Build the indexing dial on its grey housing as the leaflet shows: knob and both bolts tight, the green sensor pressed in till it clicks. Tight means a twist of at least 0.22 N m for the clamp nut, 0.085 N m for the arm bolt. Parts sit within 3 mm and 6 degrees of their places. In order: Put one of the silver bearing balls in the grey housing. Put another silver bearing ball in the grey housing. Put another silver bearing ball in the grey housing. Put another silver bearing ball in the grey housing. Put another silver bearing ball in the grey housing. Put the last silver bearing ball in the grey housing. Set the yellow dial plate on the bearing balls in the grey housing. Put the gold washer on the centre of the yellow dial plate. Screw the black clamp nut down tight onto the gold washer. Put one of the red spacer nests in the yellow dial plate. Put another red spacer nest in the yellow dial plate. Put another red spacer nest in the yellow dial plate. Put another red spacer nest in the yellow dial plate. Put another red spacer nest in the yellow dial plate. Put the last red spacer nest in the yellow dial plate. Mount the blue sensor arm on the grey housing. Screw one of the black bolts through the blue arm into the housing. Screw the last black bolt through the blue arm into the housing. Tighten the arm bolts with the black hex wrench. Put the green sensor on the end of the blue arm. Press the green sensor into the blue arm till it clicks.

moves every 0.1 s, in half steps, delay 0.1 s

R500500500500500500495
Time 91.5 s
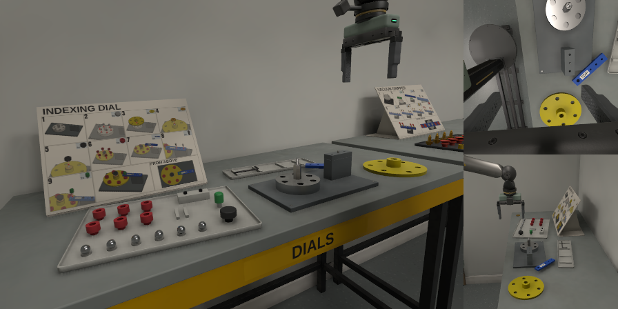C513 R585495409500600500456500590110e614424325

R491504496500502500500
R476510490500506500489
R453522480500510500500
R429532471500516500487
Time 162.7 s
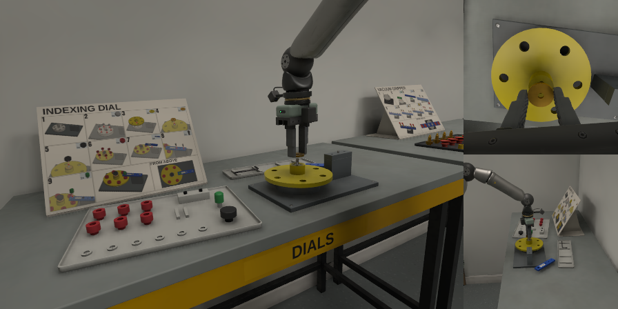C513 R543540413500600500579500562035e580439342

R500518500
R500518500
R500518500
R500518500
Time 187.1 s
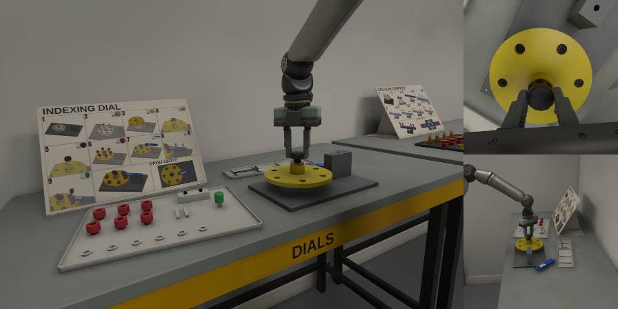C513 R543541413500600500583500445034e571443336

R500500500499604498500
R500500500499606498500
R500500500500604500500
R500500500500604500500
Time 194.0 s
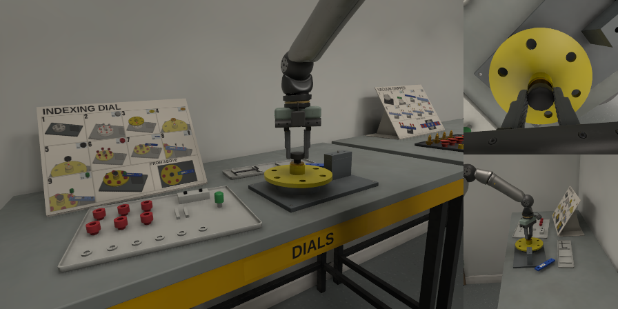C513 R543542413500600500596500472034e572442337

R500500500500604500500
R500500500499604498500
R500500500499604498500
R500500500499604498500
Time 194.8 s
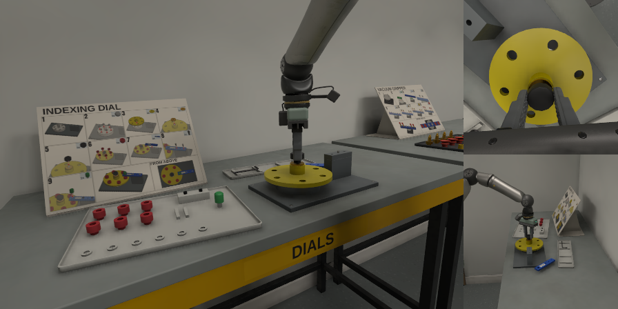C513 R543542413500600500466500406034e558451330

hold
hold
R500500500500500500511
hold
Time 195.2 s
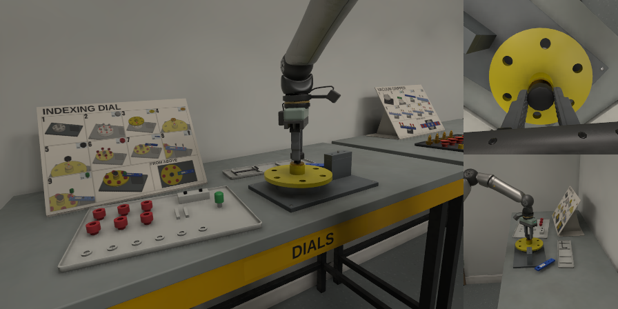C513 R543542413500600500463500407039e558451330

hold
hold
R500500500500476500500
R500500500500434500500
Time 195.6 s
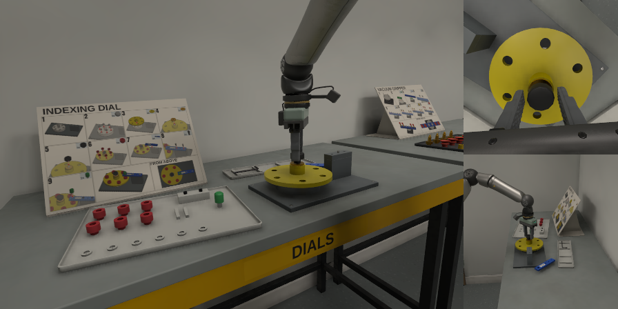C513 R543542413500600500465500406045e558451330

R502500501500406500500
R500500500500398500500
R500500500500396500500
R500500500500396500500
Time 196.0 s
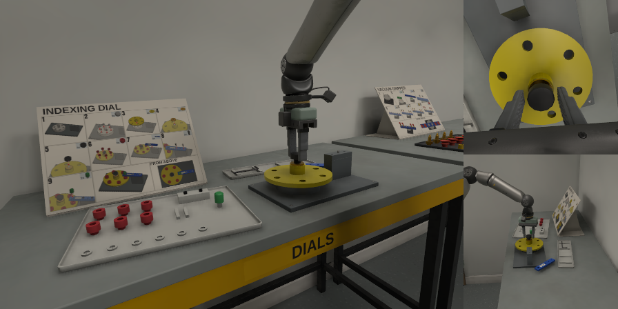C513 R543542413500600500543500410045e566446334

R500500500500396500500
R500500500500396500500
R500500500500396500500
R500500500500396500500
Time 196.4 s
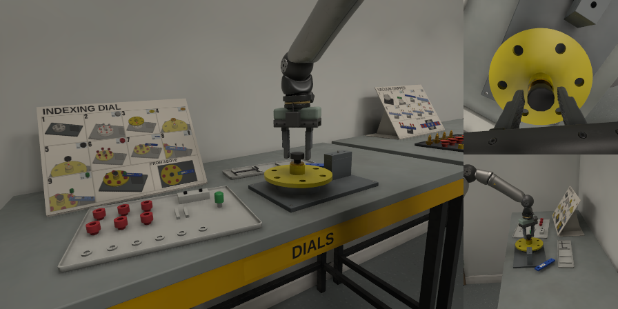C513 R543542413500600500591500458045e571443337

R500500500500396500500
R500498500500396500500
R500498500500396500500
R500500500500396500500
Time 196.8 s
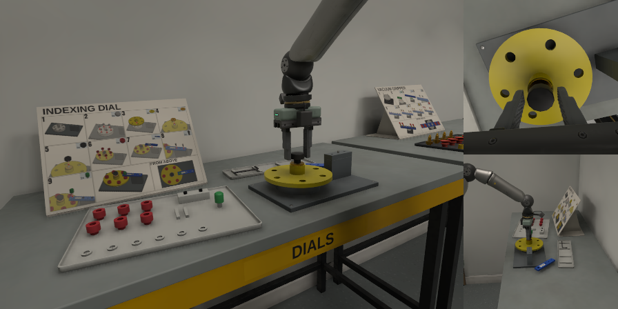C513 R543542413500600500593500536045e577440340

R500500500500398500500
R500500500500398500500
R500500500500396500500
R500500500500396500500
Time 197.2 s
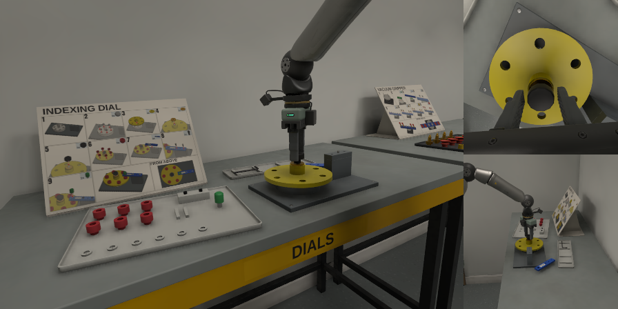C513 R543542413500600500531500595045e583439345

R500500500500396500500
R500500500500396500500
R500500500500396500500
R500500500500396500500
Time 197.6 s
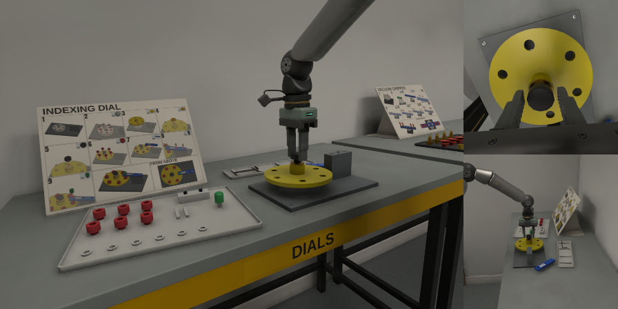C513 R543542413500600500454500589045e587438348

R500500500500396500500
R500500500500396500500
R500500500500396500500
R500500500500396500500
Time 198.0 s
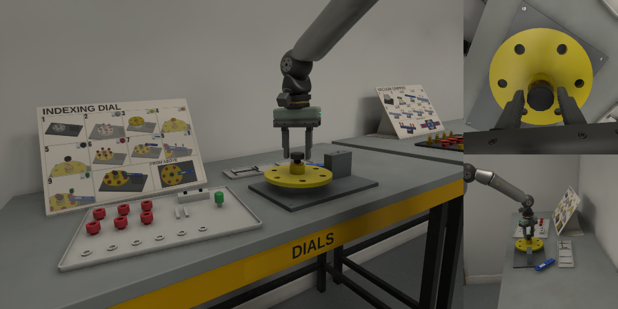C513 R543542413500600500404500529045e591438351

R500500500500420500500
R500500500500462500500
hold
R500500500
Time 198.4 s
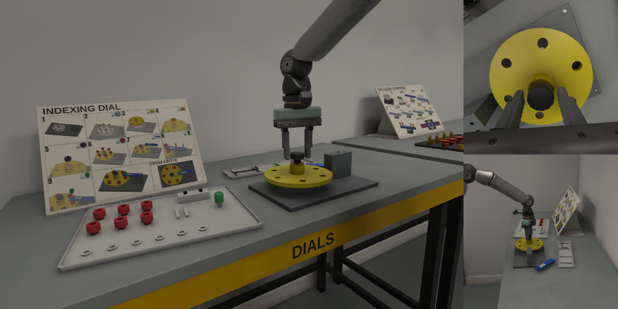C513 R543542413501600500400500492045e593438353

hold
R500500500500500500460
R500500500500500500460
R500500500500500500490
R500500500500500500490
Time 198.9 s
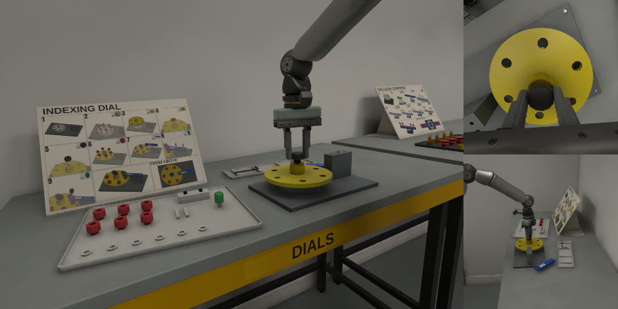C513 R543542413500600500400500492034e593438353

R500500500500524500490
R500500500500566500500
R500500500500594500500
R500500500500602500500
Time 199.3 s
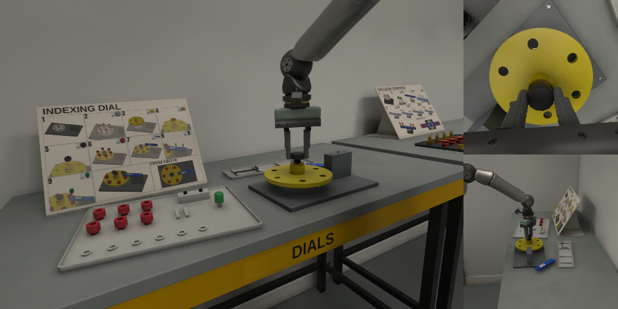C513 R543542413500600500406500534034e591438351

R500500500500604500500
R500500500500604500500
R500500500500602500500
R500500500500602500500
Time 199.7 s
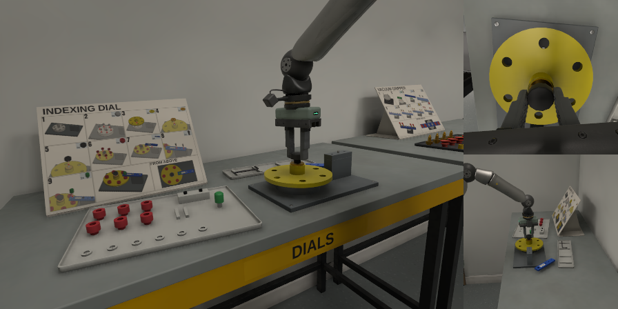C513 R543542413500600499458500591034e587438348

R500500500500604500500
R500500500500604500500
R500500500500604500500
R500500500500602500500
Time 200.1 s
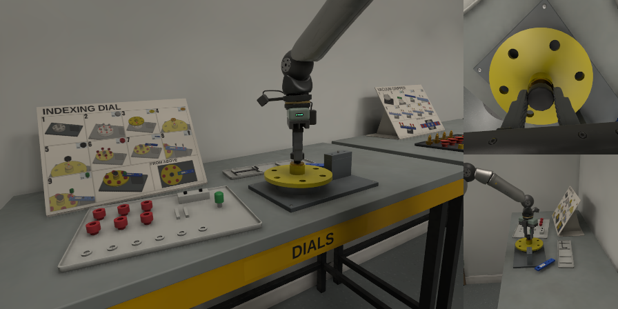C513 R543542413500600500535500594034e583439345

R500500500500602500500
R500500500500604500500
R500500500500604500500
R500500500499602498500e467512480
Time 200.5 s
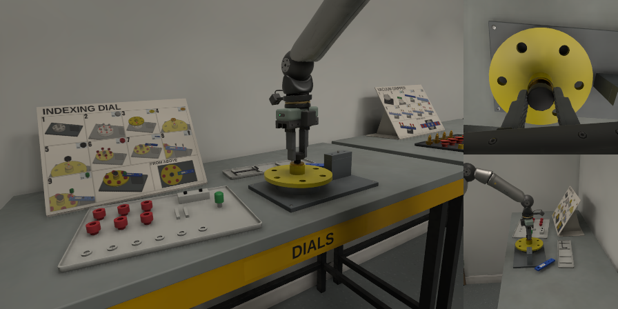C513 R543542413499600500591501541034e578440341

R500500500499604498500
R500500500500604500500
R501500502500602500500
R501500502499602498500
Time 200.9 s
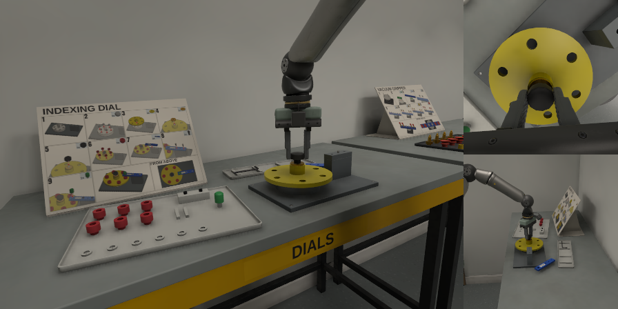C513 R543542413499600500593501464034e572442337

R501502502499604498500
R500502500499604498500
R500502500499604498500
R500502500499604498500
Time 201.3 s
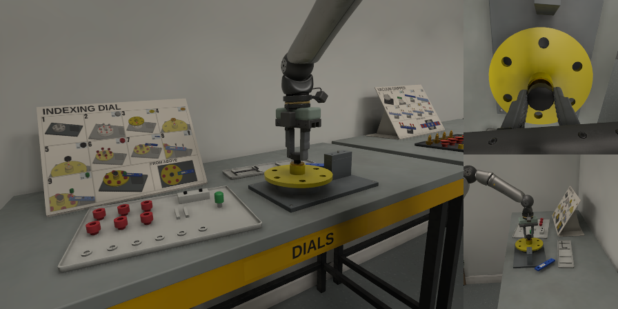C513 R543542413499600500540500408034e565446333

R500502500499602498500
R500502500499604498500
R500502500500582500500
R500500500500540500500
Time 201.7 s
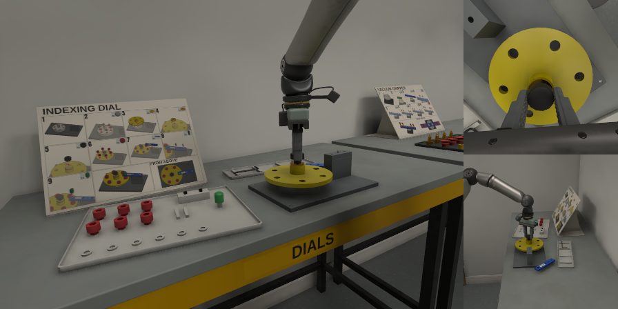C513 R543542413500600500476500403034e560450330

hold
hold
R500502500500504500511
hold
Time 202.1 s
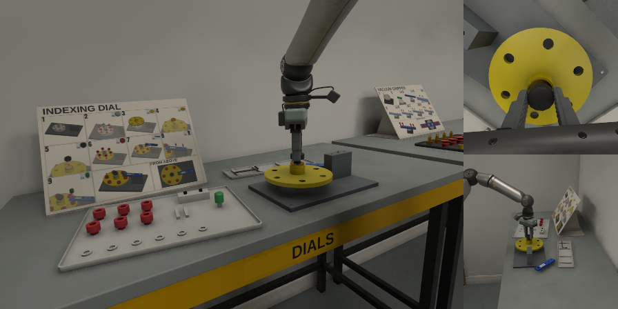C513 R543542413500600500468500405042e559451330

hold
hold
hold
hold
R500486500
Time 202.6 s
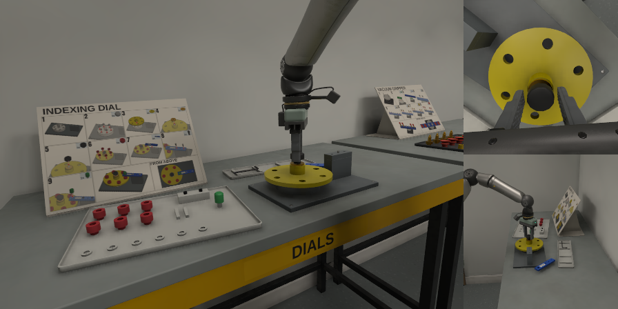C513 R543542413500600500466500406045e558451330

R498472499500498500500
R486462494500490500500
R464460485499476498500
R430472473499454496500
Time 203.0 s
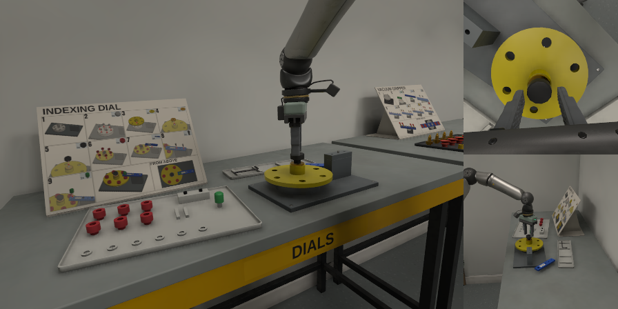C513 R541536412500600500472501404045e560449328

R401488460499436496497
R391498455498428494500
R389500455501426496500
R387502456501426496500
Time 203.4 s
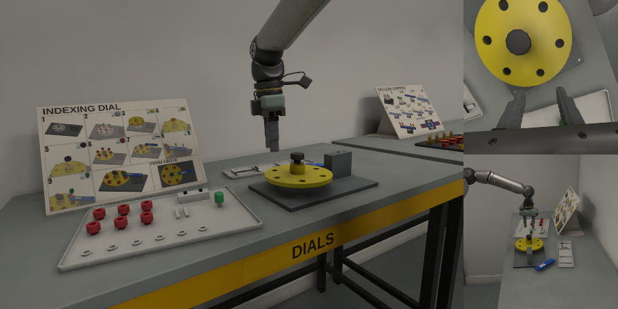C513 R520533403504600501520500402042e557451324

R387504456501426496500
R388508458503426497500e465536494
R388514458503426497500
R388524458503428497500
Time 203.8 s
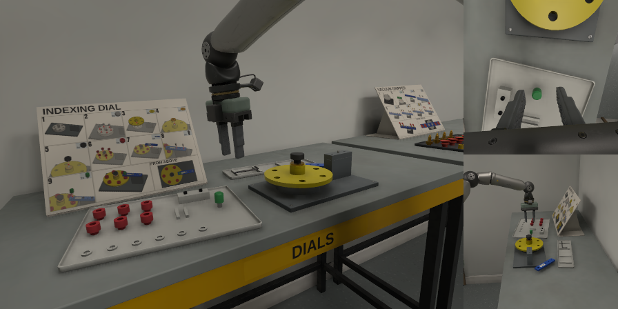C513 R498534394506600505565500424042e551457323

R390530459504428499500
R392536459504430499500
R395542460504432499500
R402548464504438501500
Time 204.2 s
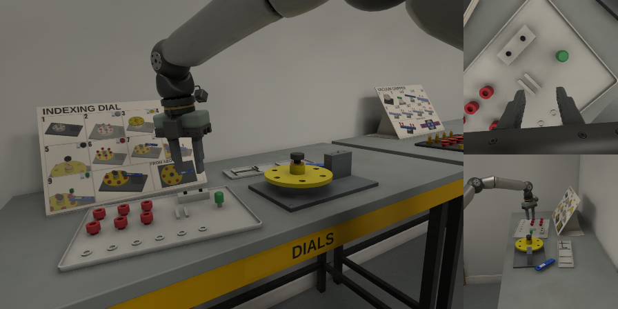C513 R471541383504599511597499475042e541473325

R416546468502446501500
R437536477502460501500
R459526487502474501500
R479512494501486502500
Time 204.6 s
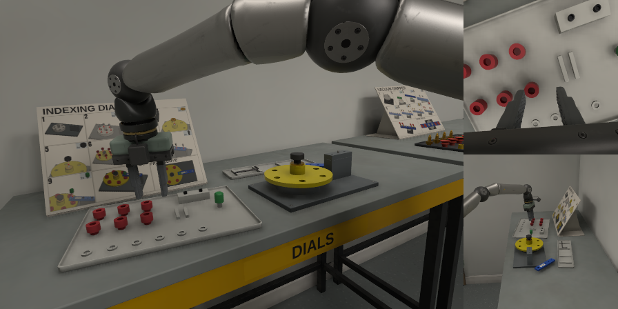C513 R456550377500599514600499509042e536484328

R493504498
hold
hold
R500510500
